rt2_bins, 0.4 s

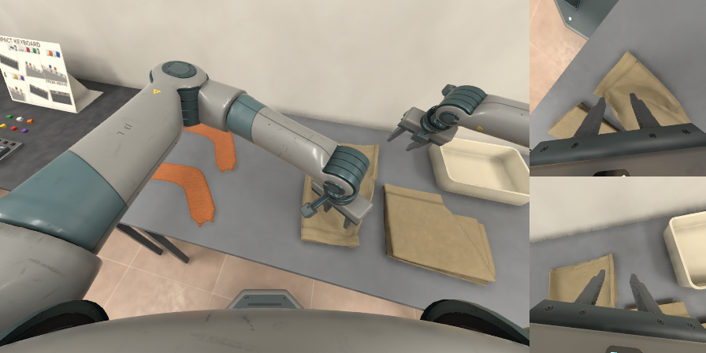R 647 -481 947, 44 -12 -89, -52 -84 -15, 59. L 376 -208 932, 11 -26 -96, 77 63 -8, 57. Base. Head 0 54. Camera 128 -4 1475, 58 0 -82, 0 -100 0

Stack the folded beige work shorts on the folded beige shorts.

0 110 129 139 140 136 103 132 141 142 139 128 144 180 133 128 128 128 128 128
